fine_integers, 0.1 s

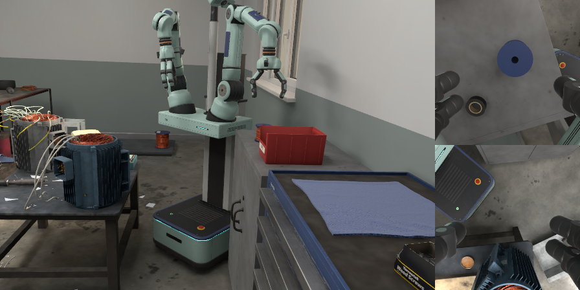R 438 148 1159, -9 13 -99, 81 58 1, 95, tips 0 -60 177, 15 58 178, -15 58 178. L 186 551 1133, 0 6 -100, 44 -90 -6, 108, tips 0 66 177, 15 -65 178, -15 -65 178. Camera 1641 1476 1326, -74 -62 -26, -65 76 4
43825,14833,115856,-13680,-26713,-1155,9492,0,-5961,17661,1517,5791,17809,-1517,5771,17834,18554,55134,113259,-30008,-6993,-232,10763,0,6552,17698,1517,-6456,17841,-1517,-6468,17786

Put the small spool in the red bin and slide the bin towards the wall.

44942,13036,116332,-13756,-26863,-950,9492,0,-6005,17672,1517,5812,17845,-1517,5765,17845,19077,54916,108251,-30090,-7837,-144,10777,0,6571,17696,1517,-6491,17838,-1517,-6455,17867
